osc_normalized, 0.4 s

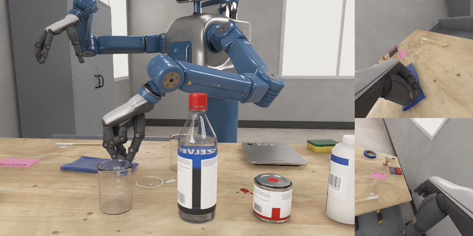R 777 -64 1225, 0 0 -100, 100 0 0, 136, tips 21 -15 175, 30 148 177, 6 149 178, -18 150 173, -40 147 146. L 792 486 933, 0 0 -100, -65 76 0, 0, tips 20 -58 175, 32 -74 178, 7 -74 176, -14 -60 84, -30 -57 76. Camera 1197 1218 1199, -62 -76 -18, -77 63 0

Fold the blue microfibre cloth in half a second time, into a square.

[0.000, 0.000, 0.000, 0.000, 0.000, 0.000, -1.00, 0.000, 0.000, 0.000, 0.000, 0.000, 0.000, 0.000, 0.000, 0.000, 0.000, 0.000, 0.000, 0.000, 0.000, 0.000, 0.000, 0.000, 0.000, 0.000, 0.000, 0.000, 0.41, 0.001, 0.068, 0.006, 0.015, -0.073, 0.001, 0.013, -0.076, 0.008, 0.001, 0.006, 0.036, -0.002, 0.008, 0.031]
